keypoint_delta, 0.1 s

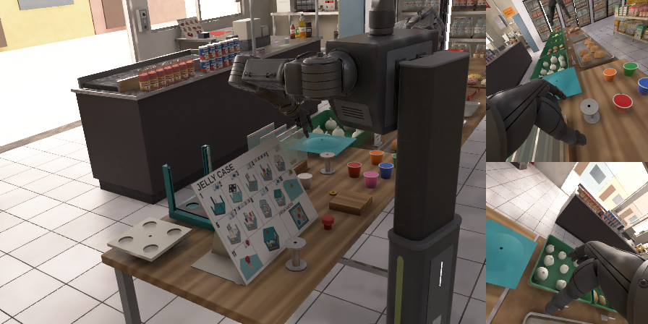R 478 470 2040, 0 100 -1, -63 1 78, 81, tips 13 -10 103, 18 89 104, 3 90 105, -11 90 102, -24 88 86. L 207 575 1703, 33 94 -12, -34 1 -94, 49, tips 13 3 104, 12 -81 106, 5 -36 62, -8 -34 56, -18 -33 50. Base. Camera 763, -3 37 93, 100 8 0

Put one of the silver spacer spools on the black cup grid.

R500500500t500500500 L538547525518492493514493503t500500500i500500500m500500500r500500501l500500501 B500500500
